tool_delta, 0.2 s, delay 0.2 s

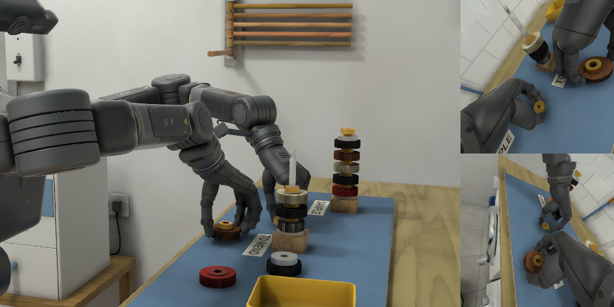R -5 327 1068, -4 100 5, 79 0 61, 51, tips 15 13 124, 21 79 125, 4 79 126, -12 72 122, -28 74 109. L 104 336 1157, 0 100 0, -62 0 79, 21, tips 15 -28 124, 24 -65 125, 7 -64 125, -10 -43 56, -22 -42 51. Camera 1233, 0 18 98, 100 -1 0

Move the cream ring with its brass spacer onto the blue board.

R505500428499504505516t500493500i500509500m500509500r500517500l501513500 L500500502500500500485t502484496i498511497m500504499r500500500l501501500
